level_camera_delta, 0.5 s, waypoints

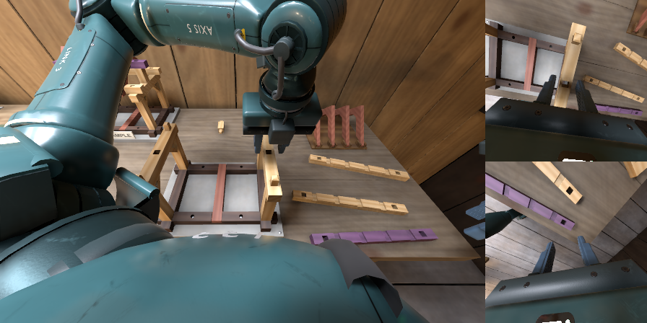R 453 310 121, 1 100 -1, 72 0 70, 44. L 56 231 248, 0 97 26, 100 0 0, 38. Base. Head 30 48. Camera 430, 0 74 67, 100 0 0

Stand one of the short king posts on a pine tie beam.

R500500500 L471463549506499500506 B500500500
